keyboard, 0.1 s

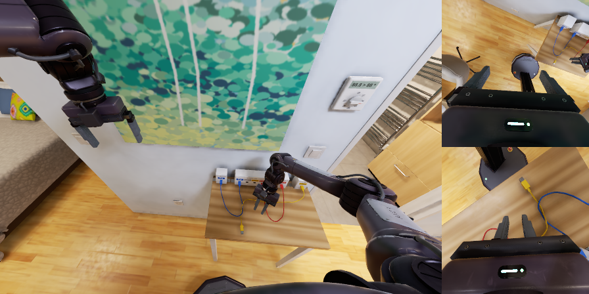R 193 738 318, -24 91 -35, -83 -1 56, 28. L -301 280 322, 0 100 0, 99 0 17, 110. Base. Camera 821, 0 69 72, 100 0 0

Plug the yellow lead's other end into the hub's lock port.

R> a14 f1 s7 q8
